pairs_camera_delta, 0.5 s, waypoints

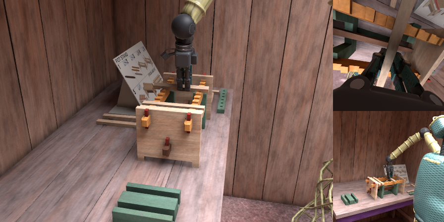R 70 -106 1255, 4 82 57, 21 -56 80, 23. Base. Camera 621, 0 -92 -40

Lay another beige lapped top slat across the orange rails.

position x=+3 y=+6 z=+8 rotation rx=-10.9 ry=-1.1 rz=+2.3 grip=-23 | base forward=+0 left=+0 turn_left=+0.0
